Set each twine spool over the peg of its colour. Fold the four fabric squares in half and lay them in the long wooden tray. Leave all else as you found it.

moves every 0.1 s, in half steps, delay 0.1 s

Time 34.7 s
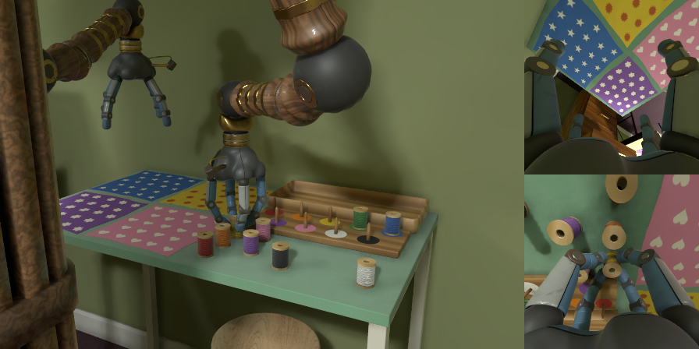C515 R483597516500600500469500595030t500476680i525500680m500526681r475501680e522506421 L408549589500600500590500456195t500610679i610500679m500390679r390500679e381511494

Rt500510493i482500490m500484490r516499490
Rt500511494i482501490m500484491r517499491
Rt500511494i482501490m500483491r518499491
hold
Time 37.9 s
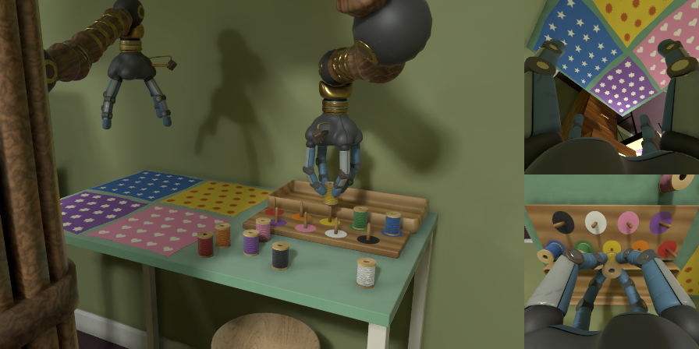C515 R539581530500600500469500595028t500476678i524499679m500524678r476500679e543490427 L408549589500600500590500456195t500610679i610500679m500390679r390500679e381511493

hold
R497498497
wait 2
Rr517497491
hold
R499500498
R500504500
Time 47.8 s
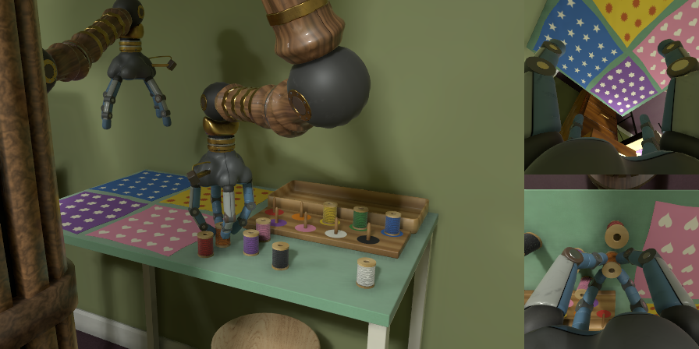C515 R476597504500600500469500595028t500476677i524500678m500524677r476500678e520510410 L408549589500600500590500456195t500610679i610500679m500390679r390500679e381511494

R502448499
R503450501
R509456505
R515464511
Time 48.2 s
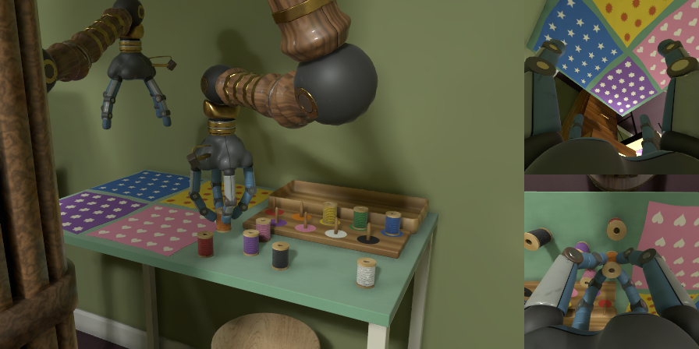C515 R477586504500600500469500595028t500476677i524500678m500524677r476500678e522508411 L408549589500600500590500456195t500610679i610500679m500390679r390500679e381511494

R530468522
R546472534e523482530
R557478542
R562484547
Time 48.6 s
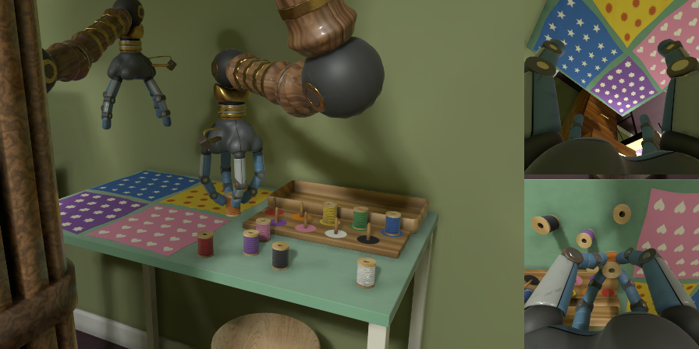C515 R483580509500600500469500595028t500476677i524500678m500524677r476500678e525506414 L408549589500600500590500456195t500610679i610500679m500390679r390500679e381511494

R560490543
R557494540m499487494
R557498540
R554500539
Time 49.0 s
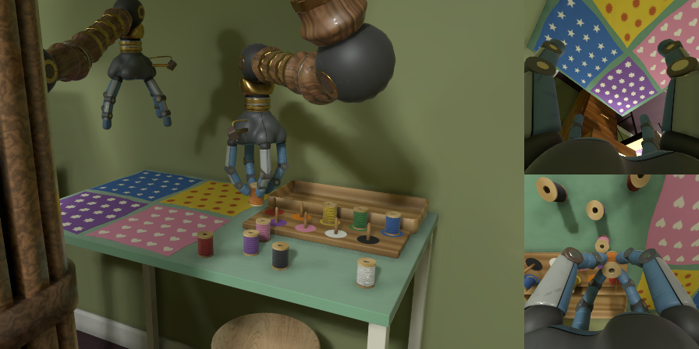C515 R498578520500600499469501595028t500476677i524500678m500524677r476500678e531501423 L408549589500600500590500456195t500610679i610500679m500390679r390500679e381511493

R554500539
R552498538e520474535
R549498537e520474535
R548500535e513476533
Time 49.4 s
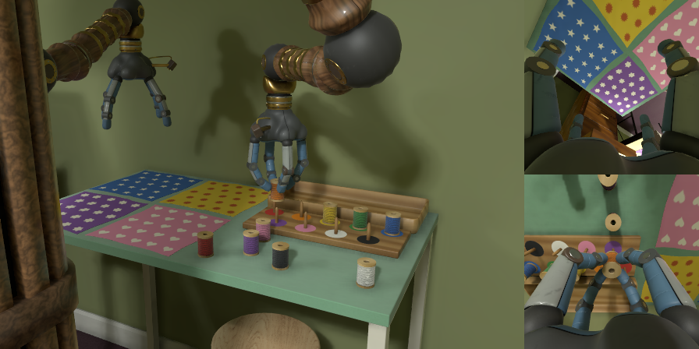C515 R508578528500600499469501595028t500476677i524500678m500524677r476500678e534497428 L408549589500600500590500456195t500610679i610500679m500390679r390500679e381511493

R544504530e508480531
R539506528e505482530
R536510525e503484529
R530512520
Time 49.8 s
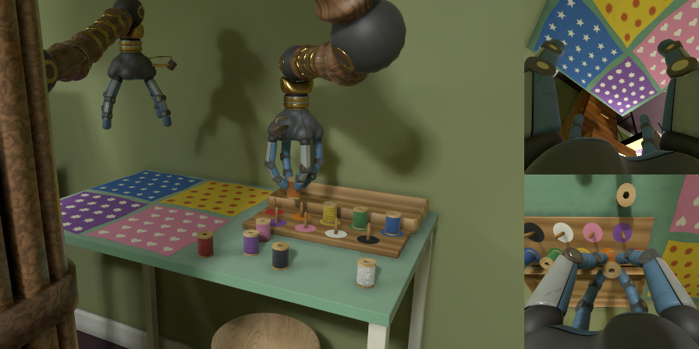C515 R518579536500600499469501595028t500476677i524500678m500524677r476500678e536493434 L408549589500600500590500456195t500610679i610500679m500390679r390500679e381511493

R515508511
R503500503
hold
hold
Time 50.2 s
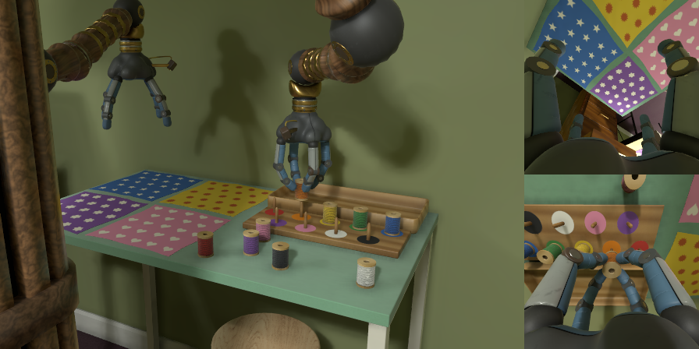C515 R522581539500600499469500595028t500476677i524500678m500524677r476500678e536491437 L408549589500600500590500456195t500610679i610500679m500390679r390500679e381511493

hold
hold
R499502498
R499506498502500499500i484499492m498487493
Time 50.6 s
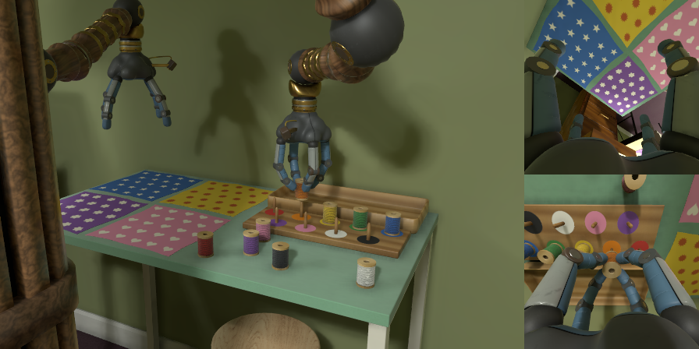C515 R522581539500600500469500595028t500476677i524500678m500524677r476500678e536491437 L408549589500600500590500456195t500610679i610500679m500390679r390500679e381511493

R499508498
R499508498
R499510498
R499510498
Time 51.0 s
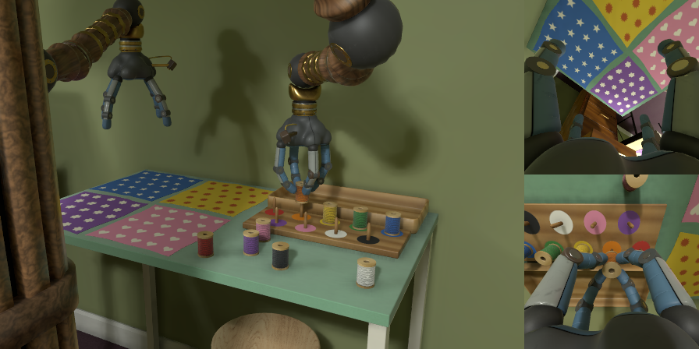C515 R523583539500600500469500595028t500476677i524500678m500524677r476500678e535492437 L408549589500600500590500456195t500610679i610500679m500390679r390500679e381511493

R499510496
R499510496
R499510498
R499508498
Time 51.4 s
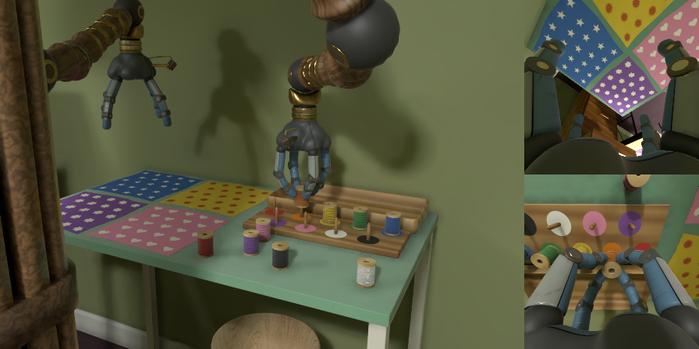C515 R523586539500600500469500595028t500476677i524500678m500524677r476500678e534492437 L408549589500600500590500456195t500610679i610500679m500390679r390500679e381511493

R499508498
R499510498
R499510498
R497508497
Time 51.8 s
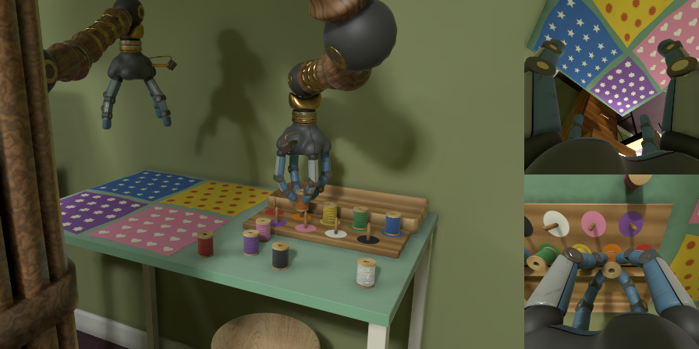C515 R523589539500600500469500595028t500476677i524500678m500524677r476500678e534493438 L408549589500600500590500456195t500610679i610500679m500390679r390500679e381511493

R499508496
R499510498
R499510498
R499510498
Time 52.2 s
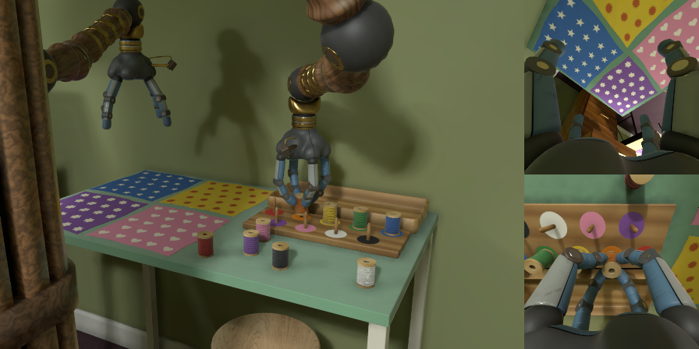C515 R522592539500600500469500595028t500476677i524500678m500524677r476500678e532493438 L408549589500600500590500456195t500610679i610500679m500390679r390500679e381511493

R499508498
R499508498
R499506498
R499502498
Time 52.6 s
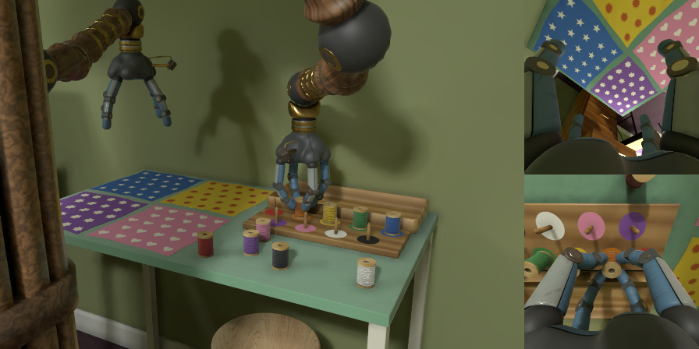C515 R523594539500600500469500595028t500476677i524500678m500524677r476500678e532494439 L408549589500600500590500456195t500610679i610500679m500390679r390500679e381511493

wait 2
Rt500504498i492499496m499493497r508501496
Rt500499500i499500500m500499500r501500500
Ri501500500m500501500r499500500
Rt500499500i502500500m500502500r499500500
Rt500498500i502500500m500502500r498500500
Rt500497500i503500500m500503500r497500500
Rt500496500i504500500m500504500r496500500
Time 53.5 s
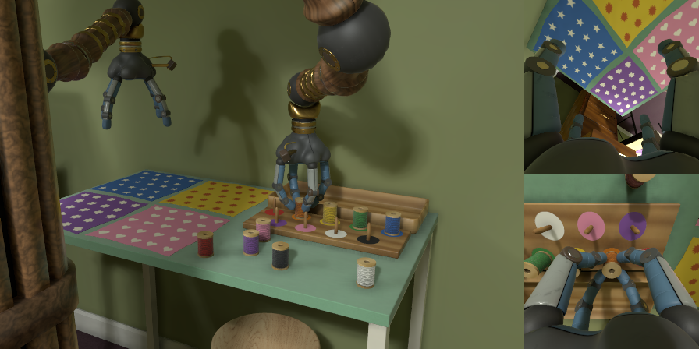C515 R523594539500600500469500595033t500474678i526500678m500527678r474500678e532494439 L408549589500600500590500456195t500610679i610500679m500390679r390500679e381511493

Ri504500500m500503500r496500500
Rt500497500i504500500m500503500r496500500
Rt500497501m500502501
Rm500502501
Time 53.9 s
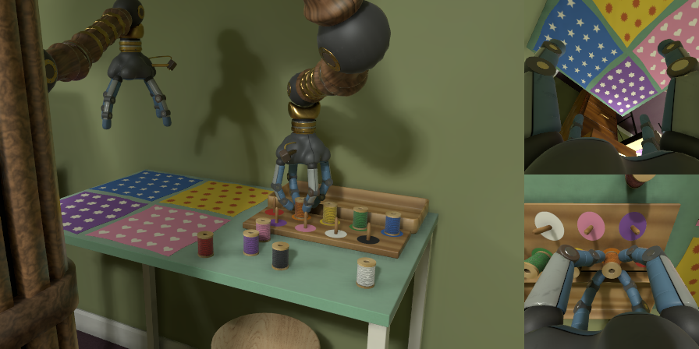C515 R522594539500600500469500595044t500468678i532500678m500532679r468500679e532494439 L408549589500600500590500456195t500610679i610500679m500390679r390500679e381511493

Rm500502501r499500501
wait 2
R499480496
R499462496e515488500
R499460496t500499500
R495468493t500498500i502500500m500501500r499500499
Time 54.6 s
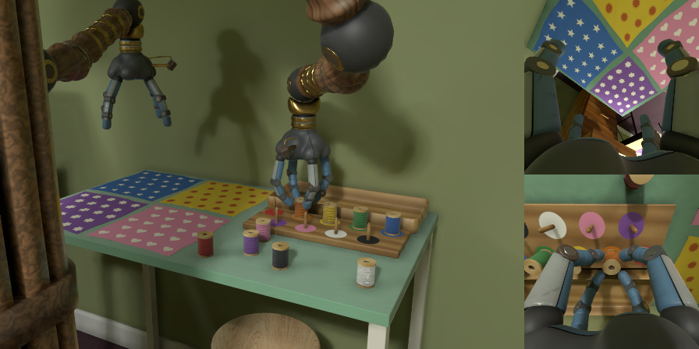C515 R522589539501600501469499595045t500468678i532500678m500532679r467500679e534492437 L408549589500600500590500456195t500610679i610500679m500390679r390500679e381511493

R483476485
R473480476t500498501i503500501m500502501r498500500
R463484465t500499500m500502500
R453486458t500498500m500502500r498500500
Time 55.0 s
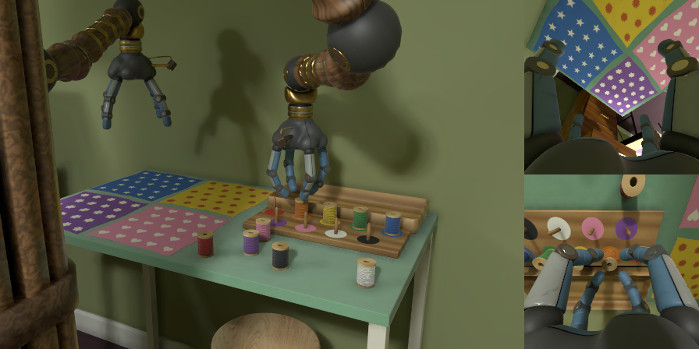C515 R519584536500600501469499595047t500466679i534500678m500533679r467500678e534494434 L408549589500600500590500456195t500610679i610500679m500390679r390500679e381511493

R447490454i501500500m500502500
R450494455e492516473
R451498457
R453500456
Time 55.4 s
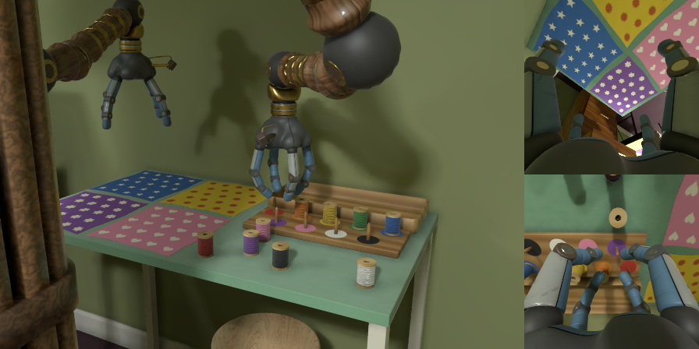C515 R509582527500600501469499595051t500464679i535500679m500535679r465500678e532499425 L408549589500600500590500456195t500610679i610500679m500390679r390500679e381511493

R451500457
R451500457
R450500455498500501500
R450500455e489512477
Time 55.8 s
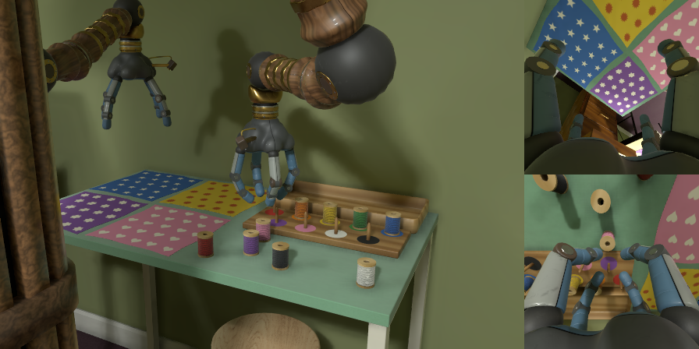C515 R498582518500600501469499595052t500464679i535500679m500536679r465500678e528504417 L408549589500600500590500456195t500610679i610500679m500390679r390500679e381511493

R450502455
R453502456
R453502456
R453502458
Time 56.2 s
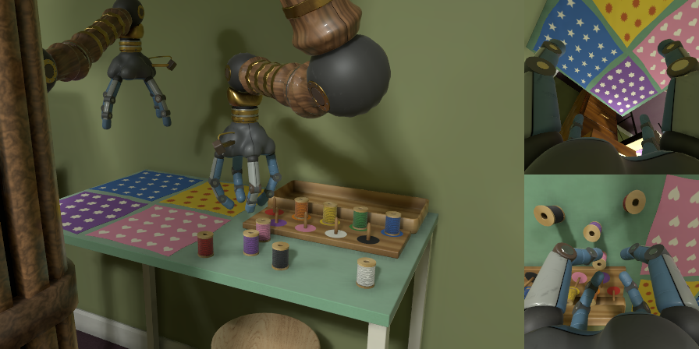C515 R487583508500600501469499595052t500464679i535500679m500536679r465500678e525507411 L408549589500600500590500456195t500610679i610500679m500390679r390500679e381511494

R454502460
R456504459
R453510458
R453518458
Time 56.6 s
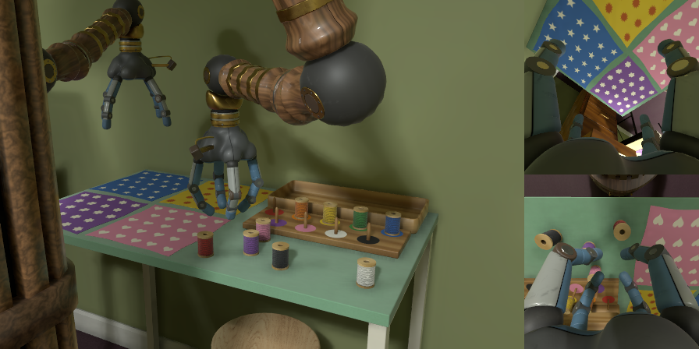C515 R477583500500600501469499595052t500464679i535500679m500536679r465500678e523509405 L408549589500600500590500456195t500610679i610500679m500390679r390500679e381511494

R460524464
R469526471
R482530481
R491532493
